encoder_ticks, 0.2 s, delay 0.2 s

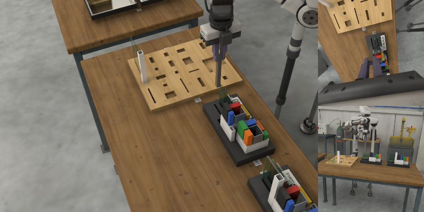R joints 51 114 -70 103 119 -102 -23, 672 57 275, 0 0 -100, -99 13 -1, 12. Torso joints 628. Base. Camera 1192 811 1071, -25 -62 -74, -89 45 -8
2625,3350,1247,3225,3397,892,1788,12,628,0,0,2048

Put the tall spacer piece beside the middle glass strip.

2574,3298,1175,3308,3336,971,1877,0,628,0,0,2048
